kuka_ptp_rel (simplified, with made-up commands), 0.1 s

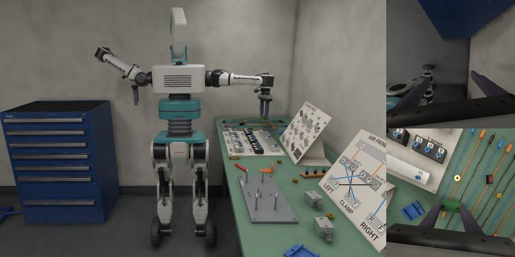R joints 102 103 -108 94 -93 84 -116, 296 -611 108, 0 0 -100, 95 30 0, 57. L joints -10 122 4 123 -66 68 -48, 346 370 209, -1 0 -100, 98 17 -1, 128. Torso joints 392. Base. Camera -1666 -164 602, 96 5 -29, 4 -100 -2

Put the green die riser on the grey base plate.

R: PTP_REL {A1 -0.01, A2 0.14, A3 0.10, A4 0.13, A5 -0.05, A6 0.08, A7 -0.01}
R: GRIP(46.1)
L: PTP_REL {A1 -0.09, A2 0.02, A3 0.08, A4 -0.06, A5 0.03, A6 -0.02, A7 -0.02}
SET_base({forward -17.3, left 0.7, turn_left -1.54})
